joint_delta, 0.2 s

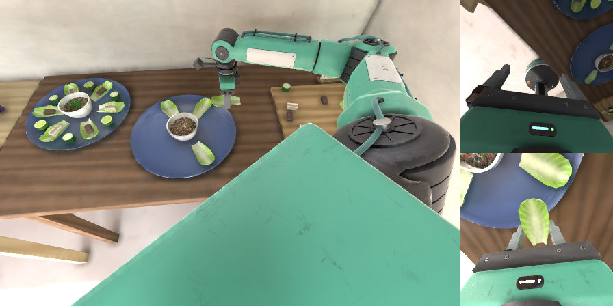R joints 57 64 -65 101 75 -87 -20, 557 -409 94, 0 0 -100, 82 -58 0, 50. L joints 104 40 -89 94 101 -99 55, 609 202 351, 0 0 -100, 0 -100 0, 110. Torso joints 685. Head -40 58. Camera 108 -46 641, 40 -34 -85, -64 -77 0

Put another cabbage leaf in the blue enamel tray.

R526418482485478475559498 L499501500501500501500500 T501
